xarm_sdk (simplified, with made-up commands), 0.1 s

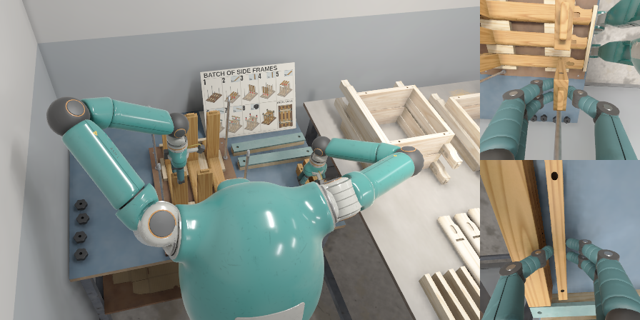R 348 -368 58, 1 0 -100, 2 100 0, 19, tips 0 -19 146, 12 17 147, -12 17 147. L 314 144 289, 1 1 -100, -100 0 -1, 13, tips 0 16 145, 12 -14 146, -12 -14 146. Base. Camera -523 226 1360, 62 -21 -76, -25 -97 7
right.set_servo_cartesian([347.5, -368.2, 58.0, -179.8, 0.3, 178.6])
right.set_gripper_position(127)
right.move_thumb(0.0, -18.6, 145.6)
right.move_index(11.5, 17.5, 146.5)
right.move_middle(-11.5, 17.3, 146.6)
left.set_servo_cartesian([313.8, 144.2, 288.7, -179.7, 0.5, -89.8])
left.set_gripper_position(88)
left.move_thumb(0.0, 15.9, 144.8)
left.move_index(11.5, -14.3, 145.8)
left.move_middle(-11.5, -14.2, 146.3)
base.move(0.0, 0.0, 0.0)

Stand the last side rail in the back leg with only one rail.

right.set_servo_cartesian([346.3, -367.3, 55.6, -179.9, 0.2, 178.7])
right.set_gripper_position(116)
right.move_thumb(0.0, -21.0, 145.5)
right.move_index(11.5, 12.5, 146.5)
right.move_middle(-11.5, 12.3, 146.6)
left.set_servo_cartesian([313.3, 144.4, 287.1, -179.8, 0.5, -89.8])
left.set_gripper_position(0)
left.move_thumb(0.0, -5.6, 134.4)
left.move_index(11.5, 1.3, 139.4)
left.move_middle(-11.5, 3.3, 138.7)
base.move(-0.1, 0.0, 0.0)
